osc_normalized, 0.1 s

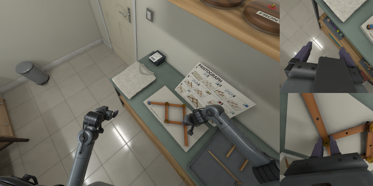R 427 -291 53, 0 0 -100, 4 100 0, 24. L 368 261 157, 47 2 -88, 1 -100 -2, 94. Base. Camera 220 14 861, 42 10 -90, 23 -97 0

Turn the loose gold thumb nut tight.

[0.000, 0.000, 0.000, 0.000, 0.000, 0.000, 0.27, 0.000, 0.000, 0.000, 0.000, 0.000, 0.000, -1.00, 0.000, 0.000, 0.000]
